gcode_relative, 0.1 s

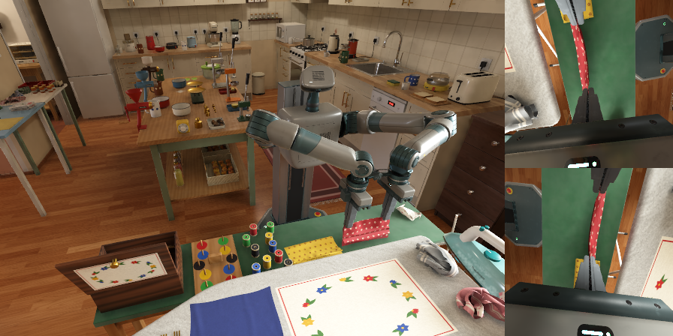R 610 -116 902, 0 0 -100, 100 -6 0, 2. L 618 41 901, 0 -1 -100, -100 5 0, 2. Base. Camera 1226 -654 1633, -81 23 -54, 29 96 -3

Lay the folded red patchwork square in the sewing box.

T1 G91 G1 X-2.7 Y-1.4 Z11.7 A0.0 B0.0 C0.0 S0.0
T2 G91 G1 X-2.7 Y-1.5 Z12.0 A0.0 B0.0 C0.0 S3.0
